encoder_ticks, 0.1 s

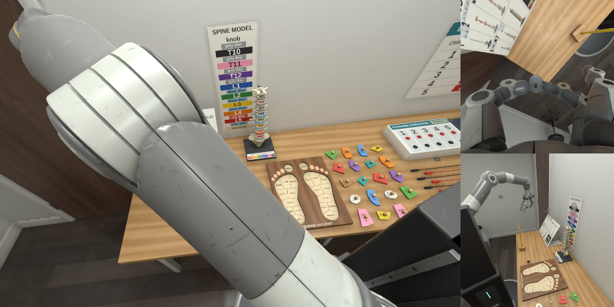R joints 59 43 -15 57 -20 98 155, 339 -623 433, -1 2 -100, -24 97 2, 21, tips 0 -25 158, 30 94 176, 0 19 160, -30 95 176. Torso joints 854. Base. Camera 179 -81 858, -20 -60 -77, -91 41 -8
2716,2541,1882,2695,1821,3166,3814,21,0,-25,158,30,94,176,0,19,160,-30,95,176,854,0,0,2048

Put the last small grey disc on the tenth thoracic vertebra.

2717,2540,1883,2696,1823,3165,3814,6,0,-21,156,30,94,176,0,13,158,-30,95,176,854,-46,0,2048
